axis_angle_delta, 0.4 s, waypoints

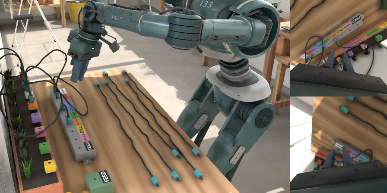R 511 -196 131, 31 -15 -94, -58 76 -31, 24. L 563 64 195, 33 -1 -94, 69 68 24, 24. Base. Camera 767 1131 688, -33 -82 -46, -93 37 0

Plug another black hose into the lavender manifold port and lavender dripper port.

right position: -2.4 -0.1 -0.3; rotation: -0.61 0.58 0.54 25.5
left position: -4.5 9.2 -2.2; rotation: 0.73 0.49 -0.48 26.6
